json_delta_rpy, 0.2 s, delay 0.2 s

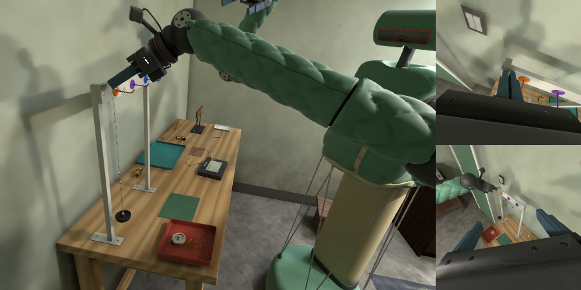R 603 -320 729, 87 22 -44, 33 -93 18, 110. L 1023 -108 511, 72 -35 -60, -43 -90 1, 2. Camera 1074 489 642, -45 -78 -43, -89 45 12

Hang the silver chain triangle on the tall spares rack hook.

{"right": {"position": {"x": 0.1, "y": 0.5, "z": 0.0}}, "left": {"position": {"x": -2.5, "y": -3.0, "z": -13.4}, "rotation": {"roll": -0.2, "pitch": -0.3, "yaw": -1.5}, "grip": 0.16}}
